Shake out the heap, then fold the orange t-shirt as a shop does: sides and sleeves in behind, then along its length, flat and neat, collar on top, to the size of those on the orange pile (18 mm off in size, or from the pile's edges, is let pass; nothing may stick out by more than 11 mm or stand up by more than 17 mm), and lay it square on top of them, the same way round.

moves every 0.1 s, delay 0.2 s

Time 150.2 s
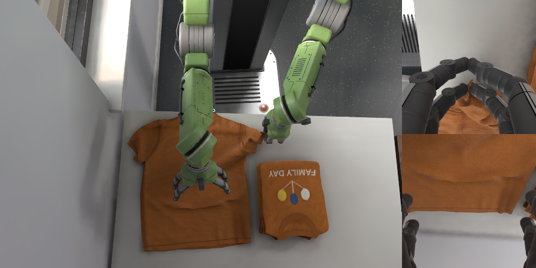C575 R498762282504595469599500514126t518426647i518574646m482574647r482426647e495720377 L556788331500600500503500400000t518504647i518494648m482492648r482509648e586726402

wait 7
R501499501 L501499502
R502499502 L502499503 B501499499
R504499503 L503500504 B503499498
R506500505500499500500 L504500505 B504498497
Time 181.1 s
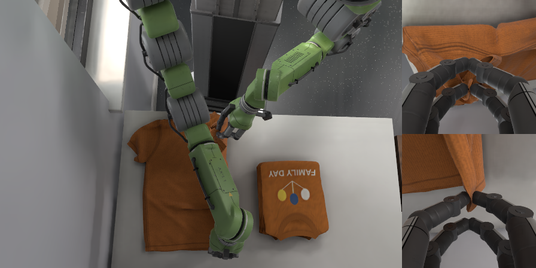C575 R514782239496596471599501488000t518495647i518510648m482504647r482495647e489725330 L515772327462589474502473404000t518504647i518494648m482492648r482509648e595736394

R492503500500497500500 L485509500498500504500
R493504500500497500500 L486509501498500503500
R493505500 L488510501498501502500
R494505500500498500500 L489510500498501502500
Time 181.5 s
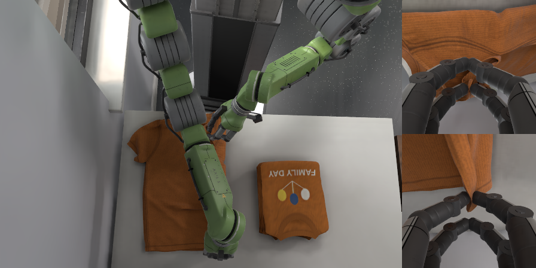C575 R511784239497596471600501492000t518495647i518510648m482504647r482495647e487726330 L508776326457586472503470405000t518504647i518494648m482493648r482509648e596737390

R495505501 L491511500499500502500
R496504501499499500500 L492510501
R496505500499499500500 L493510501499500501500
R497504500500499500500 L495509501
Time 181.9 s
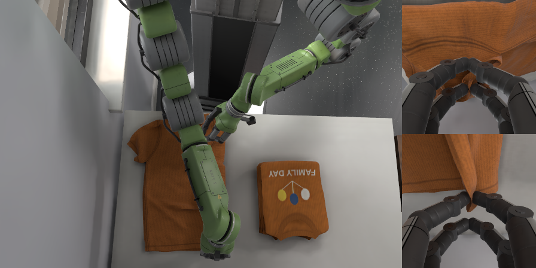C575 R509786239497596471600501495000t518495647i518510648m482504647r482495647e486726330 L504780326455584470504468405000t518504647i518494648m482493648r482509648e596738387

R497505501500499500500 L496510501
R498504501 L497509500500500501500
R498504501500499500500 L498507500
R499502501 L499504501
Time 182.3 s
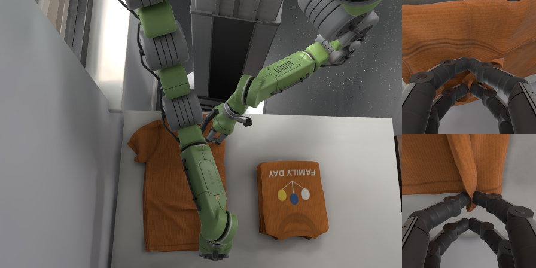C575 R508789238498596470600501496000t519495647i518510648m482504647r482495647e486727330 L502785326454583469504467406000t518504647i518494648m482493648r482509648e596739386

hold
hold
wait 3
L499500501
hold
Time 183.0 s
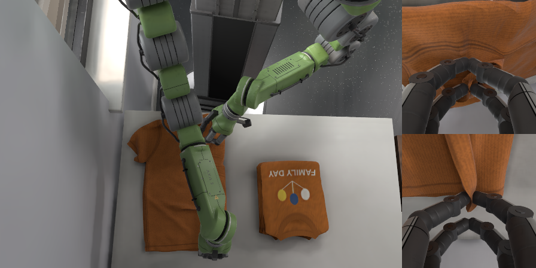C575 R508790238498596471600501497000t519495647i518510648m482504647r482495647e485727330 L502786326453583469504467406000t518504647i518494648m482493648r482509648e596739386

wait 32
R499500501
R498502501
R497504501500499500500
R496504500500498500500
R496505500
R497505500500499499500
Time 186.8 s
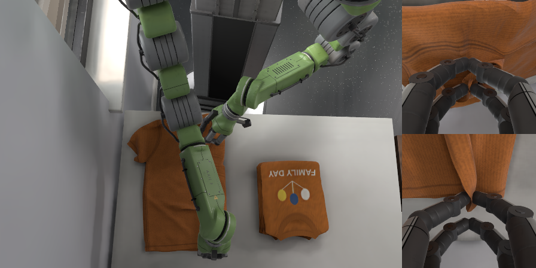C575 R507791238498596471600501497000t519495647i518510648m482504647r482495647e485727330 L502786326453583469504467406000t518504647i518494648m482493648r482509648e596739386

R497504501500499499500
R497502501
R498501502500499500500
R499500501
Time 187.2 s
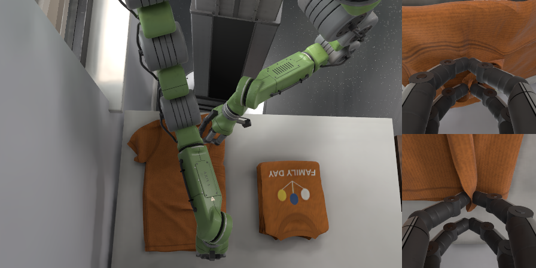C575 R506793238499596471600501500000t519495647i518510648m482504647r482495647e484727330 L502786326453583469504467406000t518504647i518494648m482493648r482509648e596739386

hold
hold
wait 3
R497499501r500534477
R495498501t500518489i500472483m500475483r500526484
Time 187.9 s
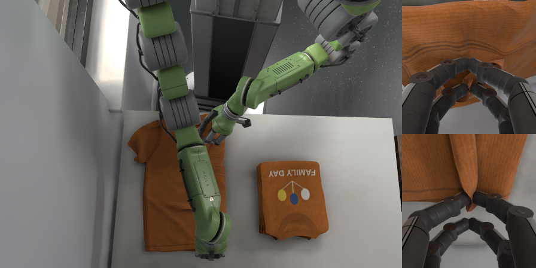C575 R506793238499596471600501500000t519495647i518510648m482504647r482495647e484727330 L502786326453583469504467406000t518504647i518494648m482493648r482509648e596739386

R494498501t500502496i500491494m500495494r500506495
R494497501t500488499i500507498m500512499r500489499
R495496501t500486500i500510499m500514500r500487500
R497495500t500485501i500512501
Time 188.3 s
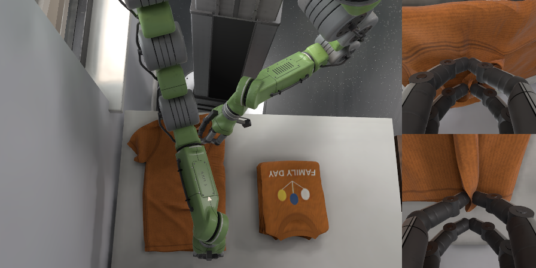C575 R504793238499596471600501500001t519492645i518509646m482506645r482493646e483728330 L502786326453583469504467406000t518504647i518494648m482493648r482509648e596739386

R498497500t500494501i500507501
Rt500499500r500497500
Rt500502500
hold
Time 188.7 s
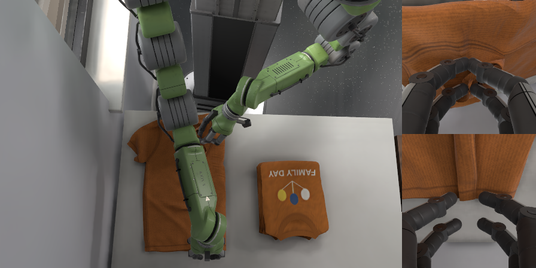C575 R503792238499596471600501500024t519479647i518519646m482518647r482482647e483728330 L502786326453583469504467406000t518504647i518494648m482493648r482509648e596739386

hold
R499493502t500496500i500504500m500505500r500495500
R499485502t500490500i500509500m500510500r500490500
R497478501t500485500i500514500m500515500r500485500
R495475501t500485500i500516500m500516500r500484500
R492475504499499501500
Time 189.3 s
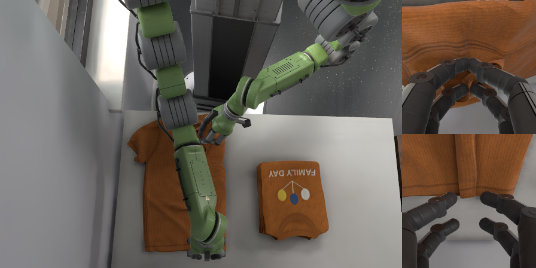C575 R503789238499596471600501501029t519477647i518522646m482522647r482478646e483728331 L502786326453583469504467406000t518504647i518494648m482493648r482509648e596739386

R489477509499498501500
R485479514499498501500
R481481517500498501500i500501500
R479483518500498501500
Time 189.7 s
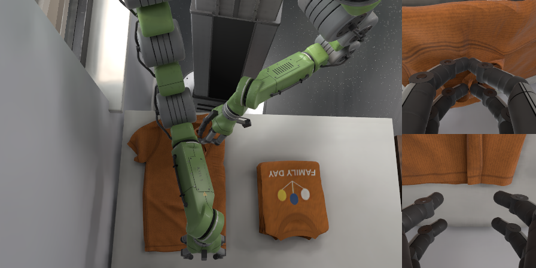C575 R500779239499595470600502502058t519463647i518537646m482537647r482463646e481729333 L502786326453583469504467406000t518504647i518494648m482493648r482509648e596739386

R479483518500498501500
R480484518500497502500
R481484517500496502500
R481485517500496502500
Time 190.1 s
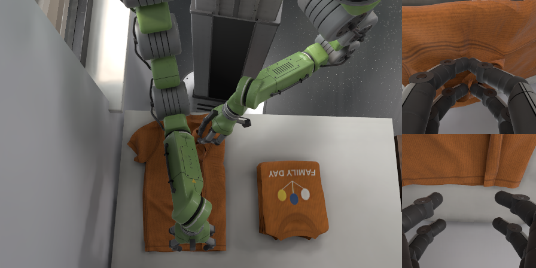C575 R492772246499595469600503505059t519462647i518538646m482538647r482462646e477732339 L502786326453583469504467406000t518504647i518494648m482493648r482509648e596739386

R481485517501496502500
R480486517501496502500
R480486516501496502500
R479487517500496503500
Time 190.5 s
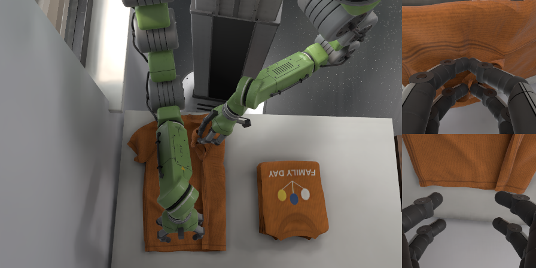C575 R484766253498595469599505510060t519462647i518538646m482538647r482462646e474734344 L502786326453583469504467406000t518504647i518494648m482493648r482509648e596739386

R480487518500496503500
R479488518501496502500
R479489517501496502500
R483491515501497502500
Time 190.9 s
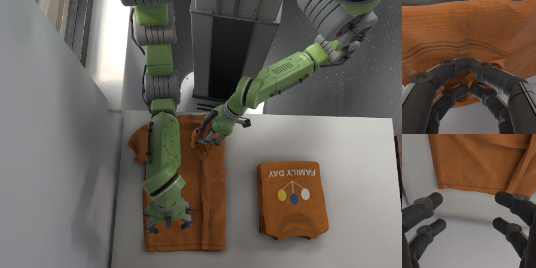C575 R475760259497595468598508516060t519462647i518538646m482538647r482462646e471734348 L502786326453583469504467406000t518504647i518494648m482493648r482509648e596739386

R487494511500498502500
R493496506
hold
R500499501
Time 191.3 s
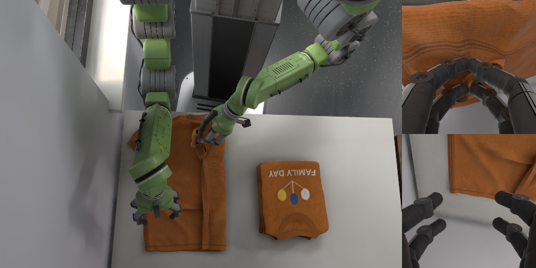C575 R468757265496595469597511521060t519462647i518538646m482538647r482462646e469734352 L502786326453583469504467406000t518504647i518494648m482493648r482509648e596739386

hold
hold
hold
hold
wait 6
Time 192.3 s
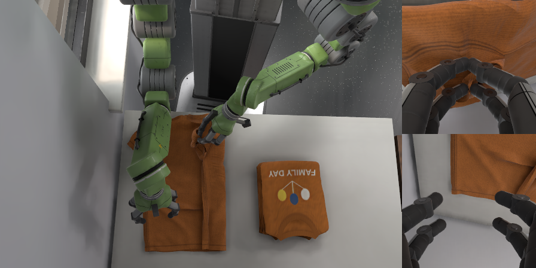C575 R467756266496595469597511521060t519462647i518538646m482538647r482462646e469734352 L502786326453583469504467406000t518504647i518494648m482493648r482509648e596739386

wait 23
R499499506501502499500t500505500i500496500m500495500r500504500 L499499500499503499500
R498499512501505499500i500490500r500510500 L498498500498505497500
R495499519502509499500t500505500i500495500m500495500r500505500 L497497499497508495500
R494500524502511499500t500505500i500495500m500495500r500505500 L497497499496511494500
R493500525502512498500t500505500i500496500m500495500r500504500 L496497498495512493500
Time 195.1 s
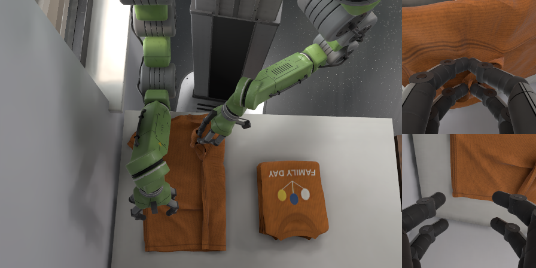C575 R466756268495595470598510517050t519466647i518533646m482534647r482467646e469735354 L501786325454584470499466406000t518504647i518494648m482493648r482509648e595740386

R493500525503512498500t500502500i500497500 L496497498495512493500
R493499523503512498500t500509498i500486497m500486497r500514497 L495497498495512493500
R494499523503512498500t500502499i500497499m500497499r500503499 L496498497496512493500
R494500523503512498500t500501500i500501500m500501500r500499500 L495498498496512493500
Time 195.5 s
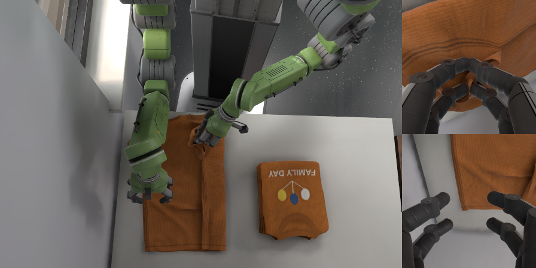C575 R463756278493596474600507500042t519471647i518529646m482530647r482472646e468735360 L500785324458586472479461410000t518504647i518494648m482493648r482509648e591741383

R494500522503512498500t500497501m500505501e500494516 L495498498495511493500e492502495
R494500522503512498500m500503501e500492517 L495499498495511493500e489502491
R495499521503512499500r500498501e500491516 L495499498496512492500e493503495
R495500520503512499500e500492515 L495499499496512492500e488505491
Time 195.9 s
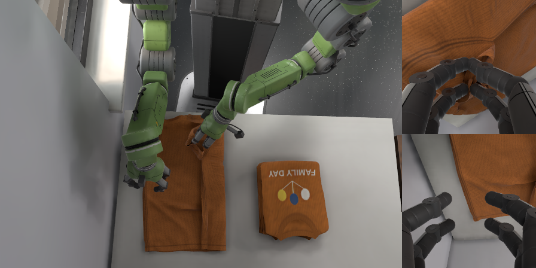C575 R461756287492597479598504483038t519473646i518527646m482527646r482473646e468735366 L498784323462589474461459418000t518504647i518494648m482493648r482509648e587742380

R495500519502512498500e500492515 L494499499496512493500e489504492
R496500520502511498500e500493516 L494500499496512493500e488503492
R496499519502510499500e500497509 L494500499497512493500e488501493
R496501518501510499500 L494500499498512494500
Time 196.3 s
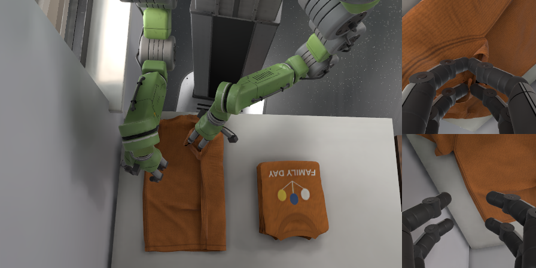C575 R458756297491598484594503465039t519472647i518528646m482528647r482472647e468730375 L495784322467591475441460430000t518504647i518494648m482492648r482509648e581744376

R496502518500509499500 L494500499499513494500
R497503518500508499500 L494501499499513494500
R497503517501508499500 L493501499499513494500
R497504517501509499500 L492502499499513494500
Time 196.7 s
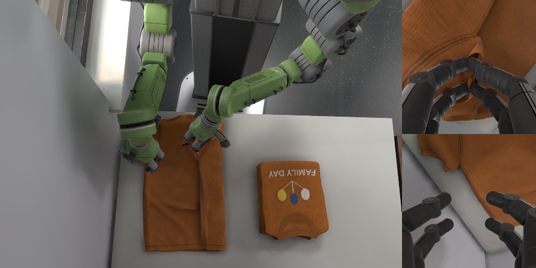C575 R456757303491599486589502454039t519472647i518528646m482528647r482472647e468732379 L493785322471593478428464441000t518504647i518494648m482492648r482509648e577744374

R497505517500509499500 L492502499499513494500
R497505516500509499500 L492503499498513494500
R497506515500508499500 L492503499498513494500
R497506515500508499500 L492503499499513494500
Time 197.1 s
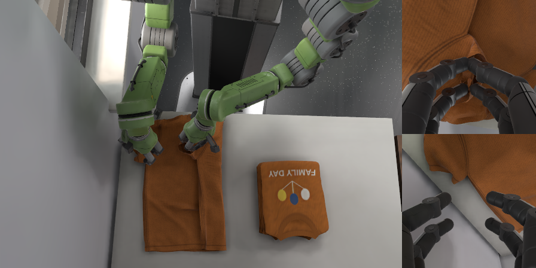C575 R455759310491599487582500443039t519472647i518528646m482528647r482472647e469733385 L490786321475595482415470456000t518504647i518494648m482492648r482509648e571745370

R498507515500508499500 L492504500499513494500
R498507514501509499500 L491504500499513494500
R498507513501508499500 L491504499499512494500
R499505511500507499500 L493503499499510496500
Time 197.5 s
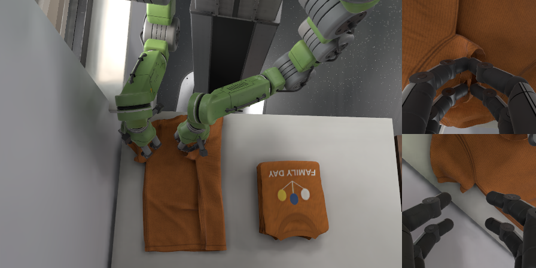C575 R453762316491599488575499434039t519472647i518528646m482528647r482472647e469735390 L487788321481597484406477474000t518504647i518494648m482492648r482509648e565745367

R500504508500505500500 L495503500499508497500
R500502504
hold
L501500501500500500500
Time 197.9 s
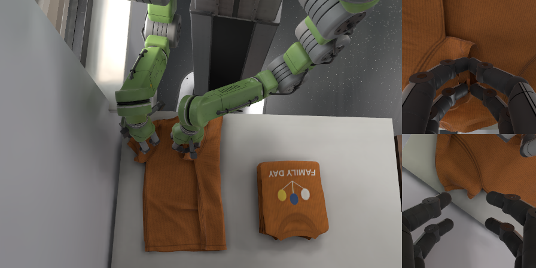C575 R453764320491599489569499427039t519472647i518528646m482528647r482472647e470736394 L484789320485598485402483487000t518504647i518494648m482492648r482509648e561744364

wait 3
R501500501
R502500500 L502500500
hold
hold
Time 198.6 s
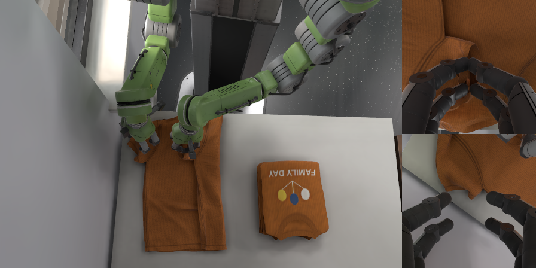C575 R453764320491599490569499427039t519472647i518528646m482528647r482472647e470736394 L484789320485598485402483487000t518504647i518494648m482492648r482509648e560744364

L500499501
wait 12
L502497501
L504494501
L506490502499500501500
